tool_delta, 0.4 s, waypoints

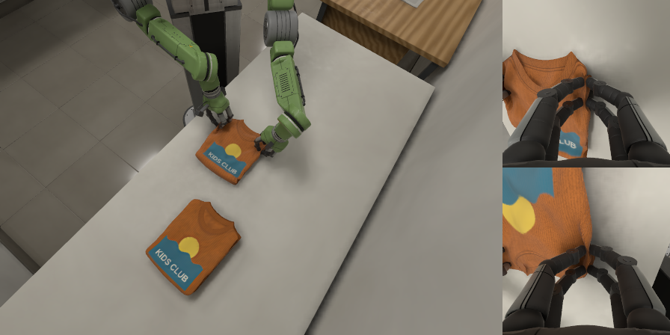R -52 796 501, 19 97 -14, -78 24 58, 1, tips 18 -6 147, 18 11 148, -18 8 148, -18 -8 148. L 112 795 396, -20 97 15, 78 25 -58, 0, tips 19 6 148, 18 -10 148, -18 -11 148, -18 6 148. Base. Camera 1622, 7 93 36, 100 -8 0

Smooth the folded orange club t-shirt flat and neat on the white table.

R507497487499500500499t500529482i500458473m500461472r500538473 L494496488499500500500t500471481i500542471m500542472r500458470 B500500500
